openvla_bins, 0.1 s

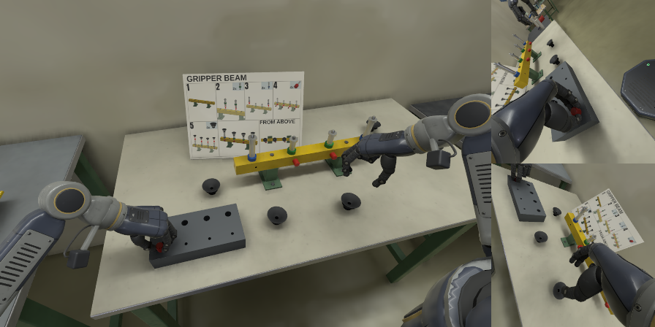R 283 30 570, 0 71 70, -80 -42 43, 52, tips 15 13 125, 24 80 126, 6 80 125, -10 40 66, -21 39 60. L -209 202 575, 0 71 71, -97 16 -17, 10, tips 15 -31 124, 24 -56 126, 6 -57 125, -10 -40 63, -21 -40 57. Base. Head -13 45. Camera 617, 0 -71 -71

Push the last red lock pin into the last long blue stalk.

128 128 128 128 128 128 137 128 128 128 128 128 128 128 128 128 128 128 128 128 128 128 129 127 127 128 128 128 0 128 128 128 128 128 128 128 128 128 128 128 127 129 127 127 128 128 128 128 128
